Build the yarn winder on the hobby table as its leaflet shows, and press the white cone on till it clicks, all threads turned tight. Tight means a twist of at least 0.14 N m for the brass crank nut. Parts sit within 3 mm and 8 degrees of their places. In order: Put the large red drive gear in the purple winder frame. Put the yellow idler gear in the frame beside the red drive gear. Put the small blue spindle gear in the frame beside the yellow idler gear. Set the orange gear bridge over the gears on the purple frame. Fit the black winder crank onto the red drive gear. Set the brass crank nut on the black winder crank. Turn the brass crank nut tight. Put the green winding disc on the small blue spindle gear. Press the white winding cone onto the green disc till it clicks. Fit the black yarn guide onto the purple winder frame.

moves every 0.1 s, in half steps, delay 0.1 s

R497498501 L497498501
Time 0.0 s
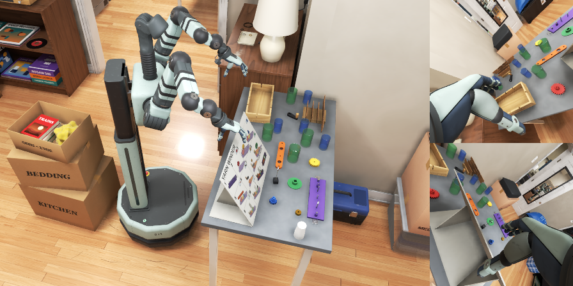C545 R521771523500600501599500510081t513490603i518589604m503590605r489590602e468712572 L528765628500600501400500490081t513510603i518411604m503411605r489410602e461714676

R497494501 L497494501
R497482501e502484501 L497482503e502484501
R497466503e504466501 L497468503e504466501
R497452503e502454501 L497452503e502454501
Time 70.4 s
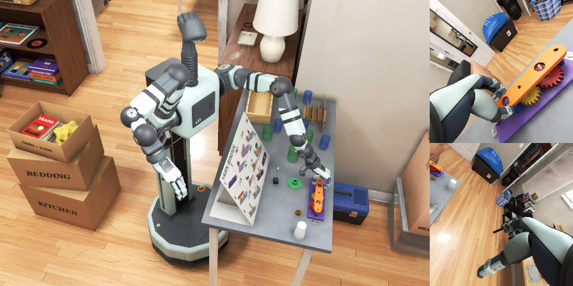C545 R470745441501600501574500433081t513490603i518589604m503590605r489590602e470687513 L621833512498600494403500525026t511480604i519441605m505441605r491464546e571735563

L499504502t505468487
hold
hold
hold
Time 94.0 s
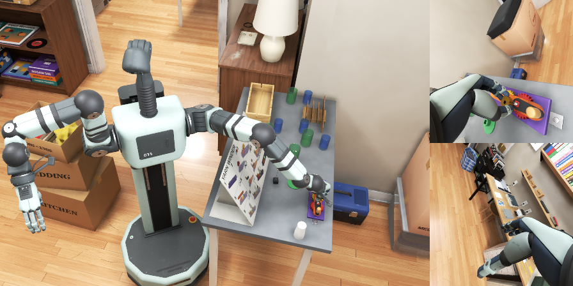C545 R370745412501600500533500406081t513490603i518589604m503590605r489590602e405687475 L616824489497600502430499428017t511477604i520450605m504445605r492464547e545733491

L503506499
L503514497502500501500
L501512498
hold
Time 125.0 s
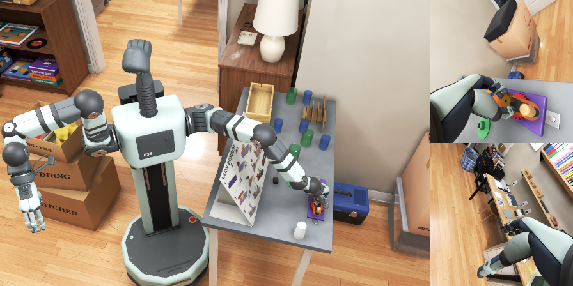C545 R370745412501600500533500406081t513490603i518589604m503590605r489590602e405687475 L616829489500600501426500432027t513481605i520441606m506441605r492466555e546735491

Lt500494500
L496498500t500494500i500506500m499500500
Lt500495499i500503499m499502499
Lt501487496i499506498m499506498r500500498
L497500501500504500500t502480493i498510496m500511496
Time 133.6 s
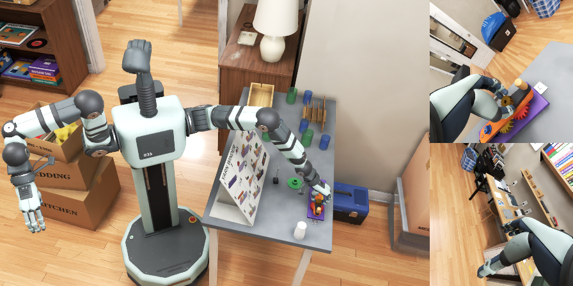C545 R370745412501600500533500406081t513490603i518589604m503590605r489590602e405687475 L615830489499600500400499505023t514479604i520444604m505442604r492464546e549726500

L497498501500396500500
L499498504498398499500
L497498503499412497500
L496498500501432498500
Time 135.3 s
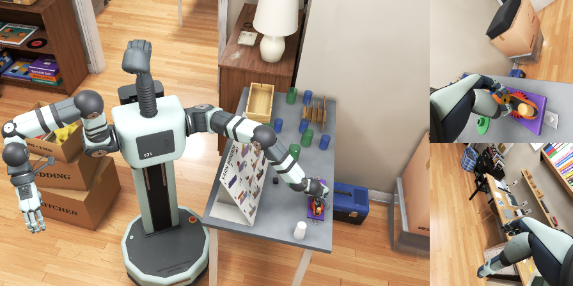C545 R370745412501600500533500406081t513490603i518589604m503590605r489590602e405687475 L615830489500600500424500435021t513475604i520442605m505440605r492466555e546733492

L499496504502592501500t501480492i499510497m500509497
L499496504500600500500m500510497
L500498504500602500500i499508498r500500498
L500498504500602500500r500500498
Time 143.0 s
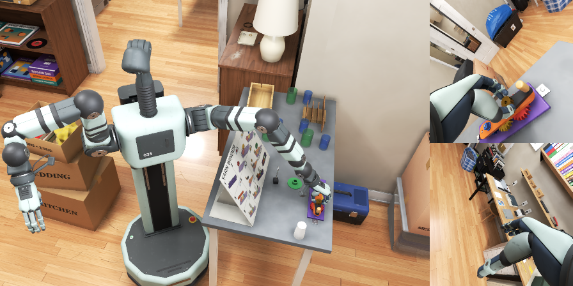C545 R370745412501600500533500406081t513490603i518589604m503590605r489590602e405687475 L615830489499600500400499494022t516479603i520445604m505443604r492465548e548726499

L499498502500388500500t501500501
L497500501501392498500
L496500500501406498500
L496500500500428500500
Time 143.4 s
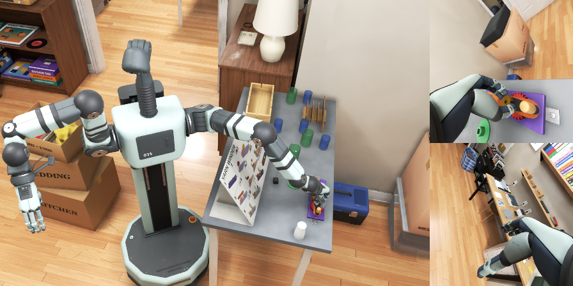C545 R370745412501600500533500406081t513490603i518589604m503590605r489590602e405687475 L616830489500600501432501427023t517479604i520445604m505442605r492465548e547737491

L496498500500460500500
hold
L496498500500498500500i499500500
hold
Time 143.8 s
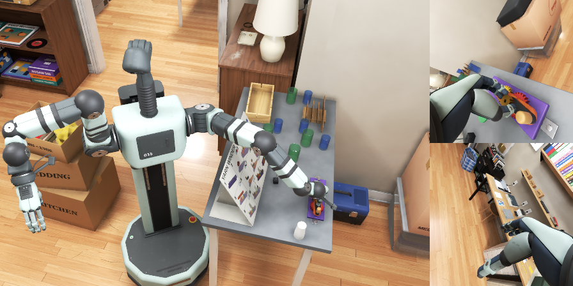C545 R371745412501600500533500406081t513490603i518589604m503590605r489590602e405687475 L616830489500600501446501416023t517479604i520444605m505442605r492465548e547742490

Lm500502499
Lt496500500i500498500m500499500r500501507
Lt496496500
L497496501500502500500m500499501
Li500498500
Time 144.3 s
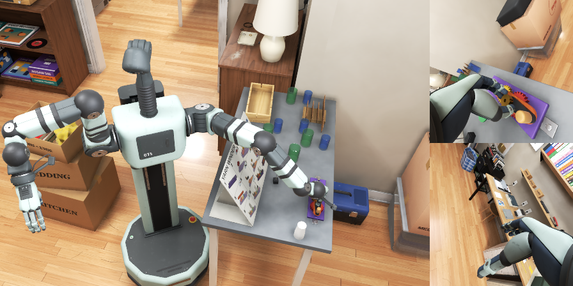C545 R370745412501600500533500406081t513490603i518589604m503590605r489590602e405687475 L616830489500600501446500416024t513477604i520442605m505440605r492466554e547742490

Lt499497500
L499498504t500497501
L499498504500504500500t500497499i500501500m500503499
L499498504500524500500t501489497i500505500m500506498r500500498
L499498502500550500500t502482493i499509498m500510496
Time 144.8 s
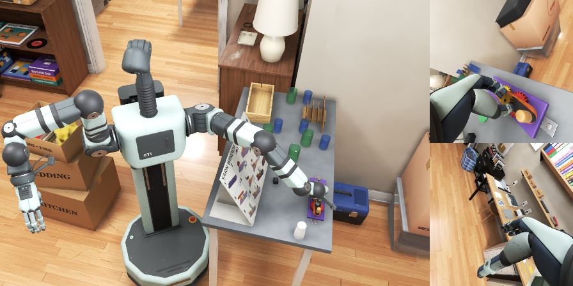C545 R370745412501600500533500406081t513490603i518589604m503590605r489590602e405687475 L616830489500600501443500418022t513475605i520441605m505440605r492466555e547740490

L499498502500580500500t501481493i499509498r500500497e493442514
L499498502500600500500t501480493i499508498m500511497
L499496502500608500500t500483494i499505499m500509498r500500498
L501496503500610500500t500481493i499506499m500510497r500500498
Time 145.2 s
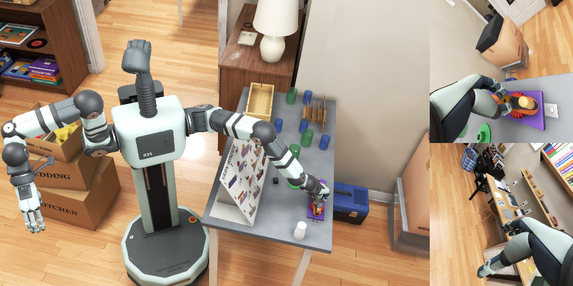C545 R370745412501600500533500406081t513490603i518589604m503590605r489590602e405687475 L615830488499600501406500465018t514474604i520445604m505442605r492466552e547728495

L503498503500612500500r500500498
L503498503500612500500t500480492r500500498
L504498501500612500500r500500498
L504498501500612500500
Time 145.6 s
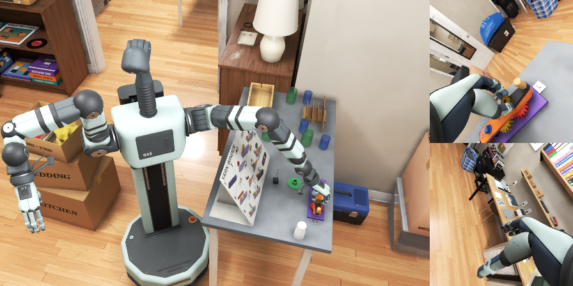C545 R370745412501600500533500406081t513490603i518589604m503590605r489590602e405687475 L615830489499600501410499543018t514474604i519445605m505443605r492466550e553726507

L503498499498612499500
L503500499498610499500m500508497r500499499
L501498498500596500500
L501498498500576500500t498479493m500507498
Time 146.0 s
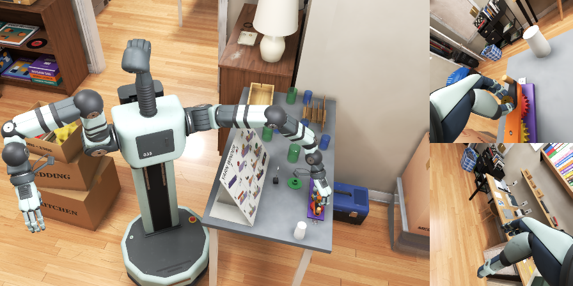C545 R370745412501600500533500406081t513490603i518589604m503590605r489590602e405687475 L615830489499600500466499594018t515475604i519446605m505444604r492466548e562739519

L501498498500544500500
Lt497479493r499499499
hold
hold
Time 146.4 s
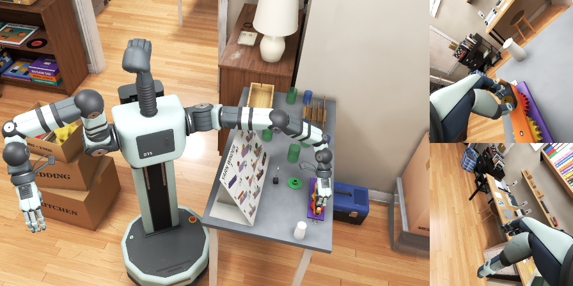C545 R370745412501600500533500406081t513490603i518589604m503590605r489590602e405687475 L615830489499600501492499600018t515475605i519446605m505444605r491465547e564745524

Lt498484495i500503499m500505498
L501498496498498499500t499494499i500501500m500502500
L501498496499496497500t501500500i500499500m500499500
L500498496501492498500t501500500
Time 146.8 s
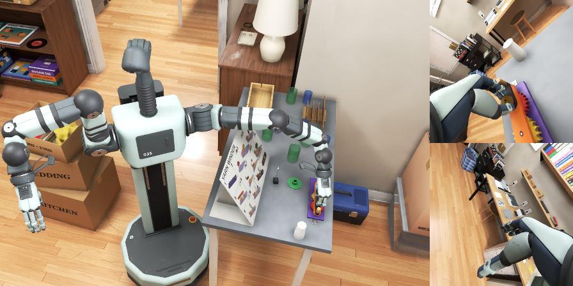C545 R370745412501600500533500406081t513490603i518589604m503590605r489590602e405687475 L615830489500600500491500600019t515476605i520446605m505443605r491464547e564745523

L500500496500474500500t500500499i500499500m500499500
L499500497500454500500t499499499i500498500m500498500
L501496498500430500500t499500499i500496500m500496500
L500494500501410498500t500500499i500498500m500497500
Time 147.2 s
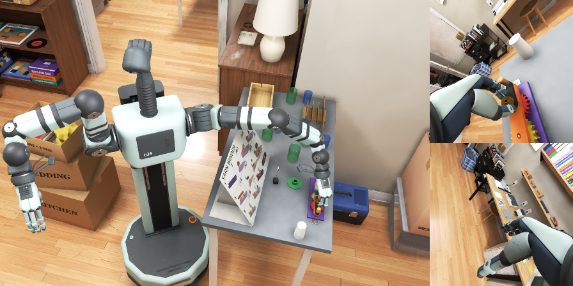C545 R371745412501600500533500406081t513490603i518589604m503590605r489590602e405687475 L615830489500600500467500594024t515480605i520444605m505442605r491464547e560736517

L498494499501400498500m500499500
L498496499499398497500m500501500
L500496500499398497500
L499498502500400500500t500499500m500501500
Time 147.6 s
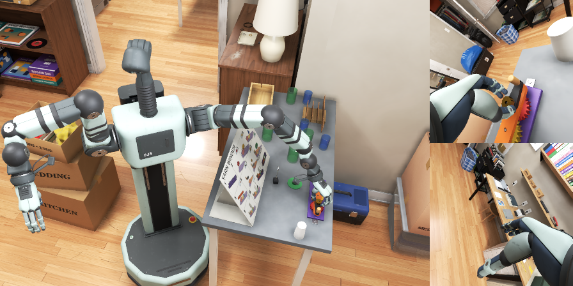C545 R370745412501600500533500406081t513490603i518589604m503590605r489590602e405687475 L615830489500600500413500550027t515480604i520442605m505440605r491464547e552726506

L500496500500400500500
L500498500501400498500t499501500i500499500r501501502
L498496499501414498500r501501504
L497498501501432498500r500501504
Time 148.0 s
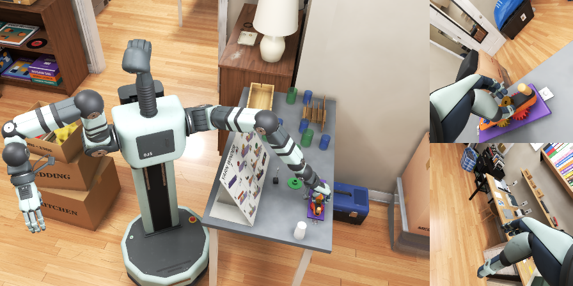C545 R370745412501600500533500406081t513490603i518589604m503590605r489590602e405687475 L616830489499600500402500482026t514480604i520442605m505441605r491465548e547728497

L497498501501460498500t499501500i500499500r500501505
Lr500501504
L497498501500498500500t499500500m501499500r500501504
Lr500500502
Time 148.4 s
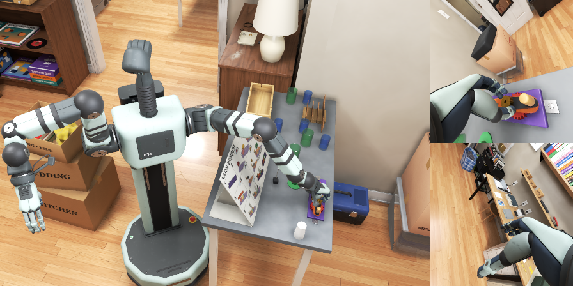C545 R370745412501600500533500406081t513490603i518589604m503590605r489590602e405687475 L615830489500600501409500459028t514481604i520441605m505441605r492466554e547730494

Lt499499500m500501500
L497500501t499496500i500503500m500504500
L496502500
Lt500496500i500503500m500502500
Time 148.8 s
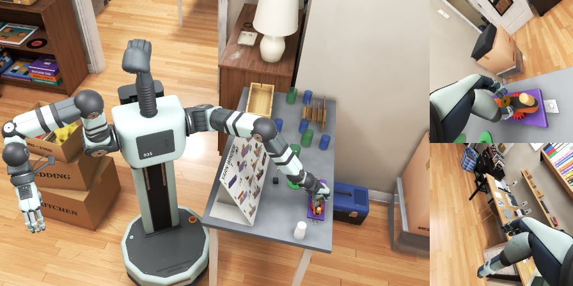C545 R370745412501600500533500406081t513490603i518589604m503590605r489590602e405687475 L615830489500600501409500459024t512479604i520443605m505442605r492466555e547730494

Lt500497500i500503500m500499500
Lt500497501i500504501
Lt500501500i500499500m500501500
Lt501490498i499504499m500507498r500500499
L497498501500504500500t502481493i499509497m499512496r500500497
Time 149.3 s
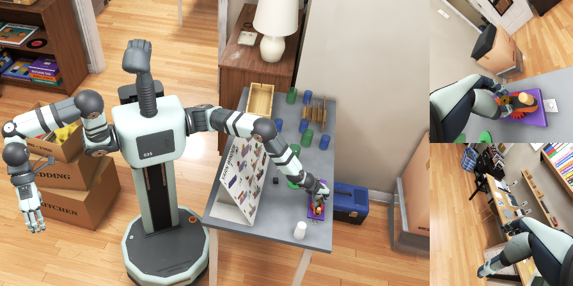C545 R370745412501600500533500406081t513490603i518589604m503590605r489590602e405687475 L615830489500600501409500459022t512477605i520444606m505441605r492466555e547730494

L497498501500530500500t502483494i499508497m499510496
L497498501500560500500t502482493i499509497m500511496e504480518
L499496504500578500500m500511496r500500498
L499496504500576500500t500481493i499509498m500513496r500500498
